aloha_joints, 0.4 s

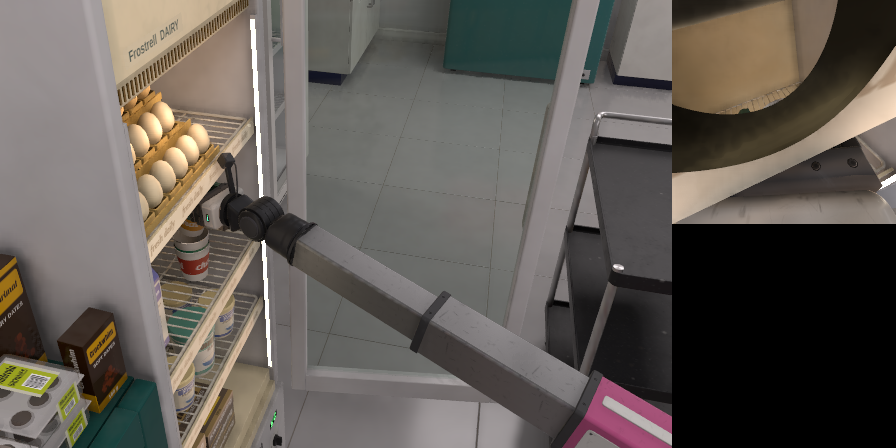R joints -70 101 252 252 1 -16 -1, 356 1135 1098, 34 94 -9, 94 -34 0, 72. Camera -713 586 1821, 81 18 -56, 24 -97 2
[-1.218, 1.761, 0.252, 0.252, 0.024, -0.278, -0.021, 0.76]

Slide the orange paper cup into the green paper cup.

[-1.217, 1.761, 0.255, 0.255, 0.023, -0.326, -0.022, 0.75]
